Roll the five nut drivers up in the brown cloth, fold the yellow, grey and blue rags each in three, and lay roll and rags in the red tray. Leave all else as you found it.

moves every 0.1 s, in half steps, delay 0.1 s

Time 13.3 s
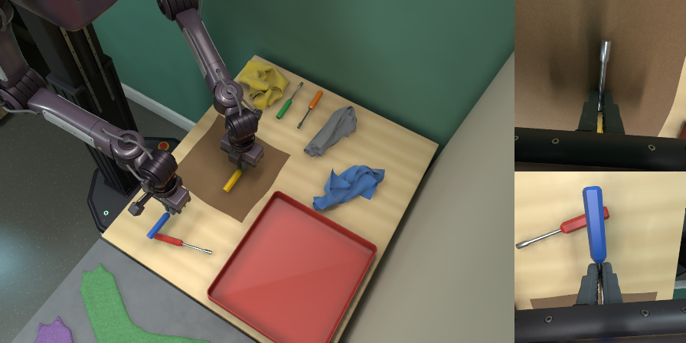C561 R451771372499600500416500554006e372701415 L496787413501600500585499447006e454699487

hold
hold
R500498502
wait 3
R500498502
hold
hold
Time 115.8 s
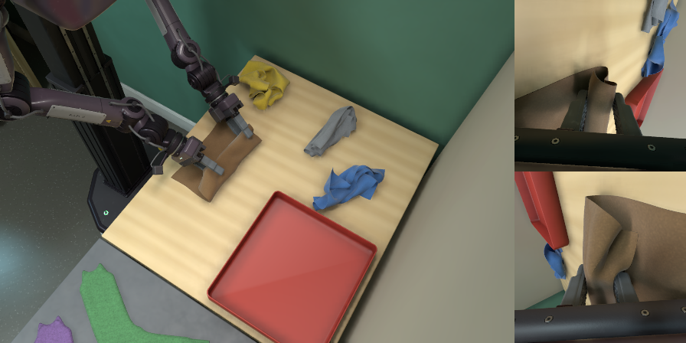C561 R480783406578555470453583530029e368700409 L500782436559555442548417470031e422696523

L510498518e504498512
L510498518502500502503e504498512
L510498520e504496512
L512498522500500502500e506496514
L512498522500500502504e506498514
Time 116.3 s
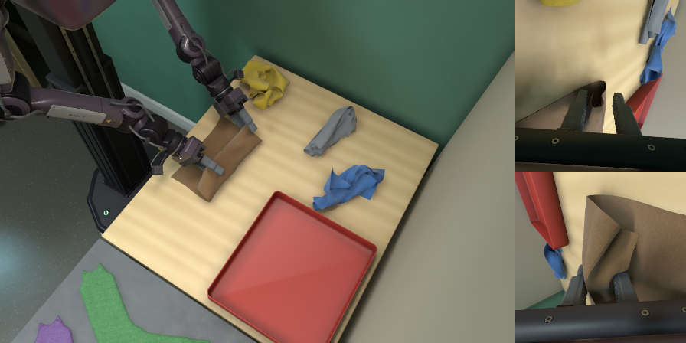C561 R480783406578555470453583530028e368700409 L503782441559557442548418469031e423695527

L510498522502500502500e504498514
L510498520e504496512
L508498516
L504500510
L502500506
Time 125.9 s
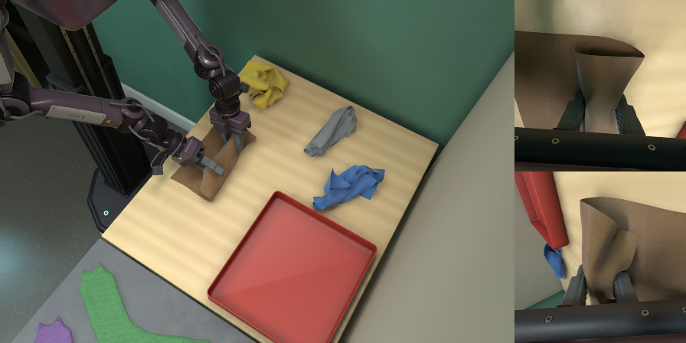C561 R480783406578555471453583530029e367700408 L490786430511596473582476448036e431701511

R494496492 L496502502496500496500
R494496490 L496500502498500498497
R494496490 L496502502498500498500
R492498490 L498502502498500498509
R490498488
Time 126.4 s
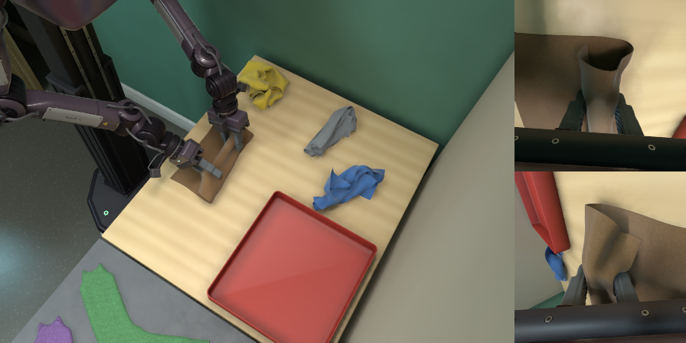C561 R479782403578555471453583530029e366700407 L489786430513595470581472448032e430700512

R490498486
R490498484
R488498484
R488498484500500500503
R488498484
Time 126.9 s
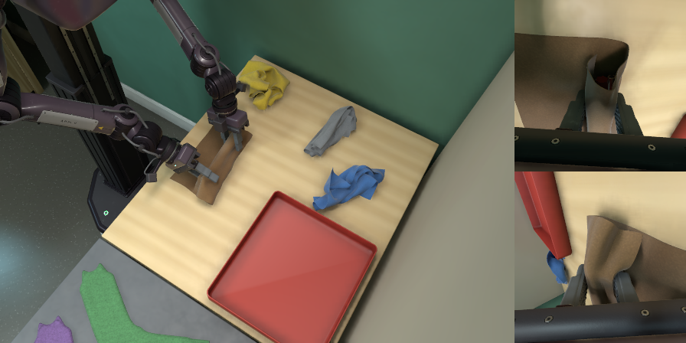C561 R476782399578555471453583530029e363699404 L489786430514594470581472448033e430700513

R488498482
R486498482
R486498482
R486498482
R484498478
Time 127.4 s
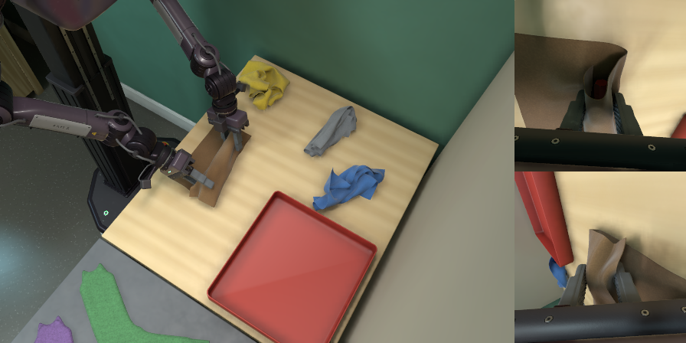C561 R473782394578555471453583530032e360698401 L489786430514594470581472449032e430700513

R482498476
R480498472500500500503
R480498474
R482498476502500502500
R486496484
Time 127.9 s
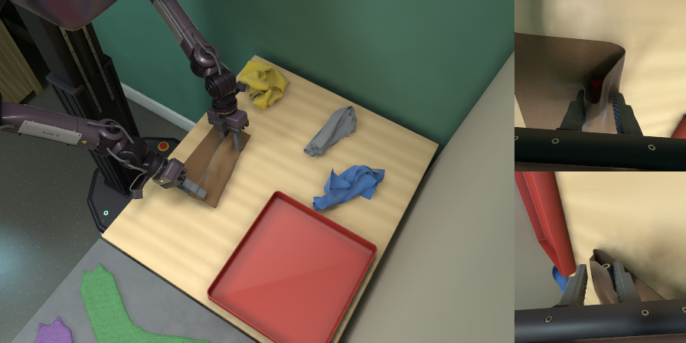C561 R468782387578555471453583530036e357696397 L489786430514594470581472449032e430700513

R490494490500500502507
R492488498500502504500
R494480504502504508507
R492470512504504512500
R494464516504504512513
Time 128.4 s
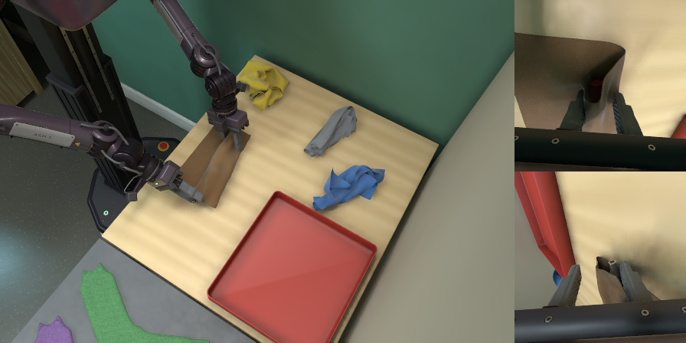C561 R466779385575559471450580532049e353694394 L489786430514594470581472449032e430700513

R496468516502504512500
R500474518502506512512
R504474522502506512500
R506476526502506512510e506508526
R508480526500506512500
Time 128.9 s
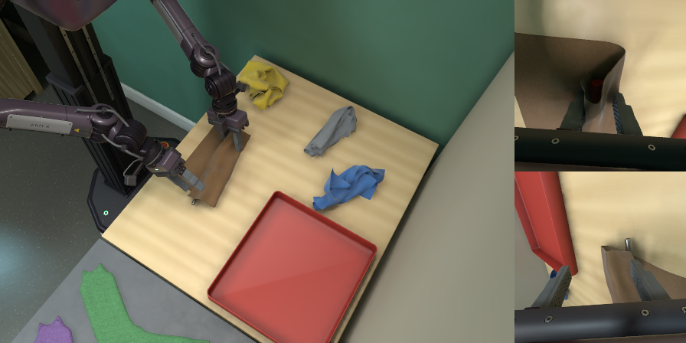C561 R465771389566568469442573537074e351693396 L489786430514594470581472449032e430700513

R508484526500506510505
R508486522500504508500
R506492516500502506500
R504496508
hold
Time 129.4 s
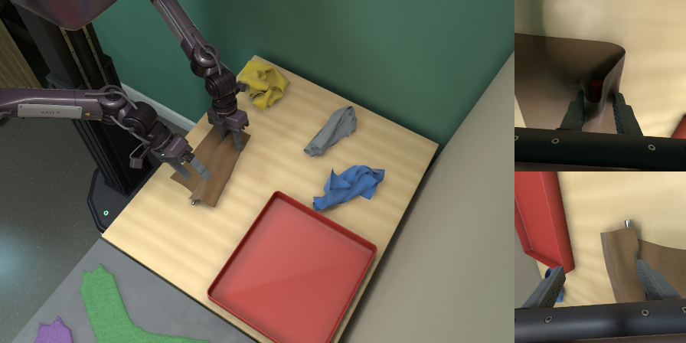C561 R467767395559574467437567539090e354695402 L489786430514594470581472449032e430700513

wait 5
R500498500
hold
hold
hold
L500502502502500502504
L502502502504500504512
L502502500504500504500
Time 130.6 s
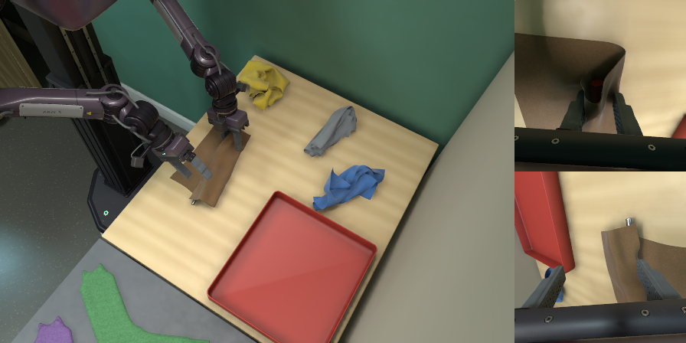C561 R468767395559574467437567539090e354696402 L489786430513595471581473448032e430700512

L502500498504500506521
L504498498506500508500
L502500500506500510514
L502498502506500508500
L500496502506500508504
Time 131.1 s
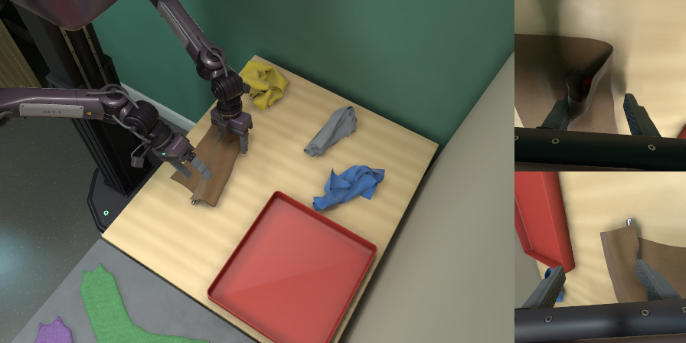C561 R468767395559574467437567539090e354696402 L490786429507597475583481447062e432701508

L502490502506498506500
L502482502506498504500
L502470504504500504500
L504460506504500504503
L504460510506500502500
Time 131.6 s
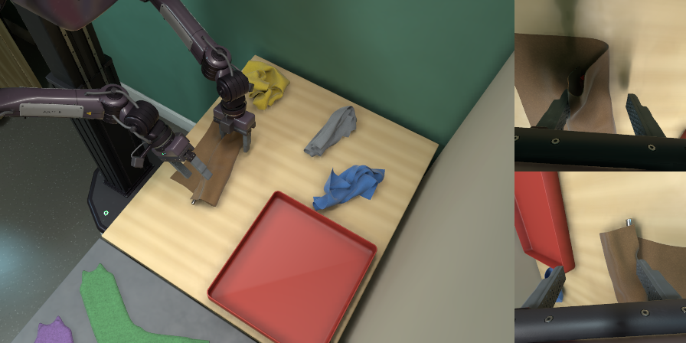C561 R468767395559574467437567539090e354696402 L491782430501598480584488447066e433701506

L504464512506500502494
L506476514
L510484518502500500488
L512490526
L514492532500500500494
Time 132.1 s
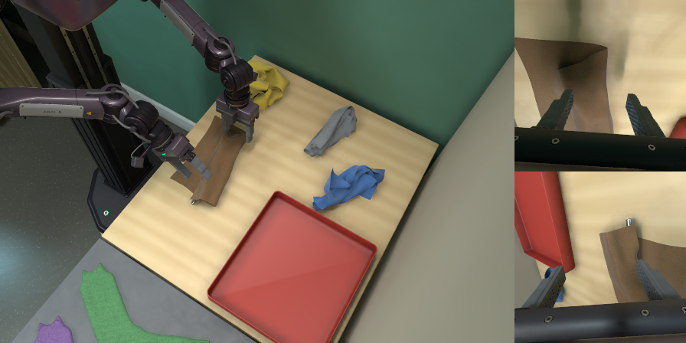C561 R468767395559574467437567539090e354695402 L493774433500599484584492447059e433701507

L516494532
L516494532500500500497
L512496528
L508498520
L504500510
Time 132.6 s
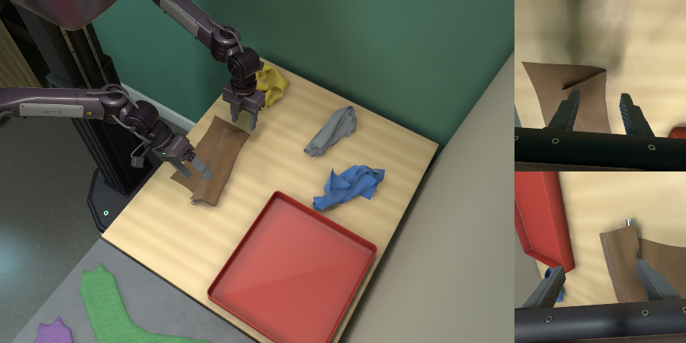C561 R468767395559574467437567539090e354695402 L497772441500599484584492447050e430701507

hold
L500498502
hold
hold
R500500502504500504500
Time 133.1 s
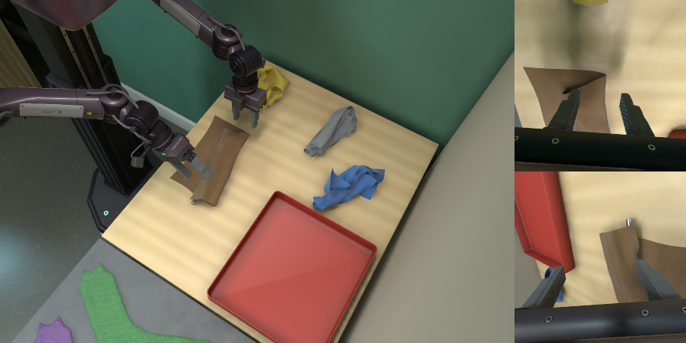C561 R468767395559574467437567539090e354696402 L498772443500599484584492447050e429700507

R504500504508500508504
R510500506512498512500
R512502508516498516507
R512504508520498520500
R514506510522496520505
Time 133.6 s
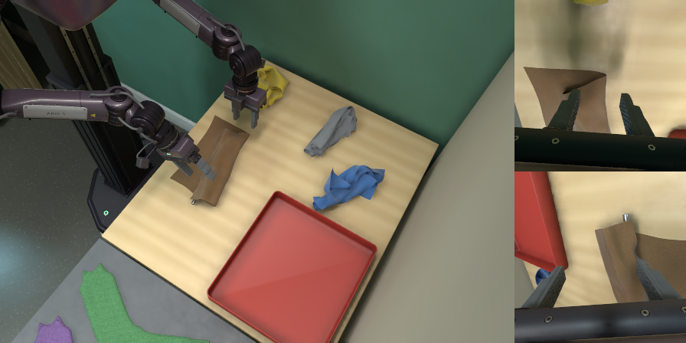C561 R470768396552582474431558544095e357697402 L498772443500599484584492447050e429700507

R512510510522496520500
R510512508522498522503
R512510508520498522500
R510512510520496522500
R510514512520496520500
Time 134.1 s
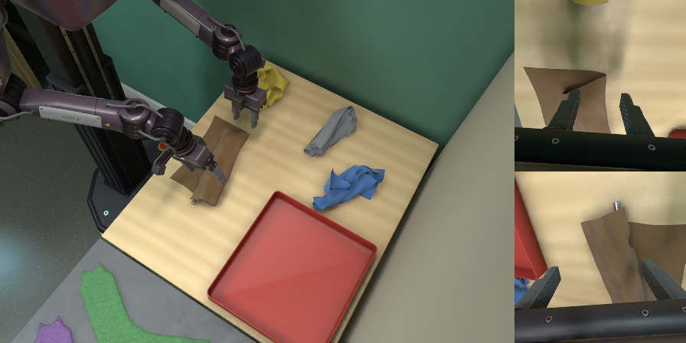C561 R473770398534594493421533552103e366700409 L498772443500599484584492447050e429700508

R508518512520498520500
R508522512518500520500
R508526512516500520500
R506526508512500516500
R502524504510500512500
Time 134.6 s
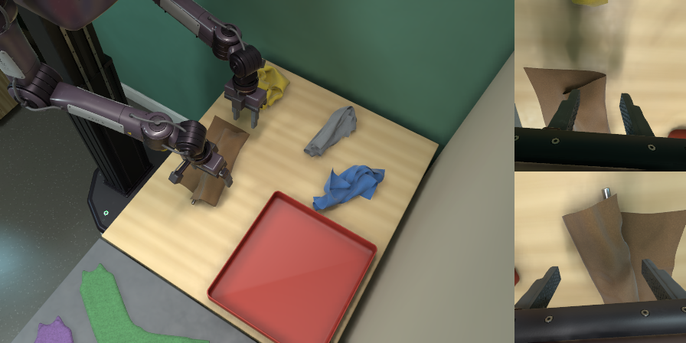C561 R476776401515598510416507554103e383702417 L498772443500599484584492447050e429700508

R498522502
R498520502
R496522500
R498520500
R500518500500500500500
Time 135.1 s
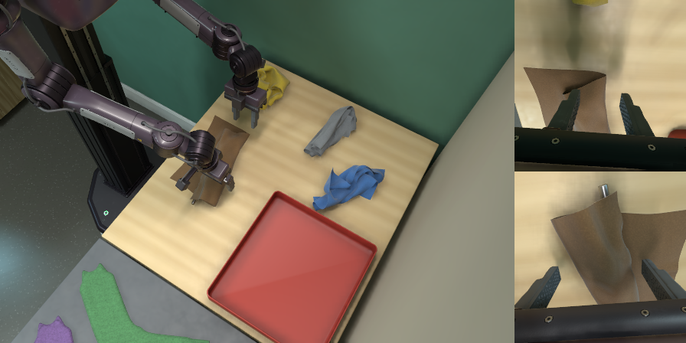C561 R477783402509598515416500554103e388701417 L498772443500599484584492447050e429700508

R500516500
R498512500
R498508500
hold
hold
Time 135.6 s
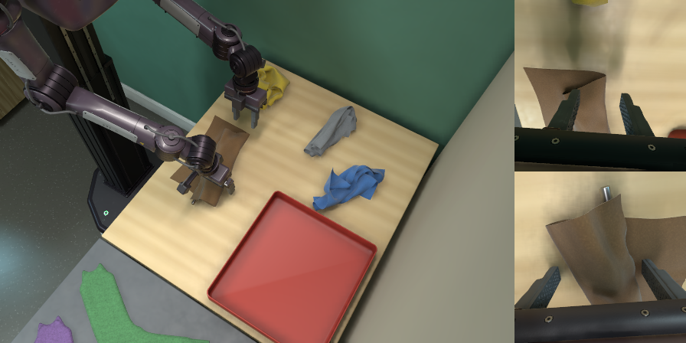C561 R477787402509598515416500554103e390701416 L498772443500599484584492447050e429700508

hold
R498498502500500500497
R498498502500500500490
R496498502
R496498502498500500482
hold
